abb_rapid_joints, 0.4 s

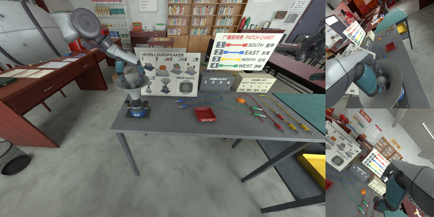R joints 83 75 -16 130 59 -81 33, 661 -395 1144, 40 -13 -91, 91 12 39, 40, tips 22 17 145, 22 99 147, 9 54 93. L joints 142 62 -98 105 114 -61 -24, 715 230 1015, 1 1 -100, -44 90 1, 36, tips 21 -30 153, 30 -86 155, 6 -86 154. Torso joints 315. Base. Camera 252 12 1273, 74 11 -66, 14 -99 0
T_ROB_R: MoveAbsJ [83.3,74.9,-15.5,129.5,59.2,-80.5,33.0], vmax, fine, tool0;
T_ROB_R: g_MoveTo 39.7;
T_ROB_R: Set_thumb [22.3,16.7,145.1];
T_ROB_R: Set_index [21.9,99.2,146.6];
T_ROB_R: Set_middle [8.6,54.3,92.7];
T_ROB_L: MoveAbsJ [142.3,61.9,-98.4,105.4,113.6,-60.6,-24.1], vmax, fine, tool0;
T_ROB_L: g_MoveTo 35.6;
T_ROB_L: Set_thumb [21.4,-29.9,153.1];
T_ROB_L: Set_index [30.0,-85.5,154.7];
T_ROB_L: Set_middle [6.1,-86.2,154.3];
Set_torso [315.3];
Set_base [0.0,0.0,0.0];

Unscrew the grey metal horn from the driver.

T_ROB_R: MoveAbsJ [82.9,75.1,-15.5,129.5,59.1,-80.2,33.1], vmax, fine, tool0;
T_ROB_R: g_MoveTo 39.9;
T_ROB_R: Set_thumb [21.3,16.6,145.1];
T_ROB_R: Set_index [21.4,99.3,146.0];
T_ROB_R: Set_middle [8.6,54.0,93.5];
T_ROB_L: MoveAbsJ [135.8,53.2,-92.5,90.5,131.4,-83.4,-69.4], vmax, fine, tool0;
T_ROB_L: g_MoveTo 35.0;
T_ROB_L: Set_thumb [21.1,-29.5,153.1];
T_ROB_L: Set_index [29.7,-85.5,154.7];
T_ROB_L: Set_middle [6.2,-86.2,154.3];
Set_torso [316.5];
Set_base [0.1,0.0,0.0];
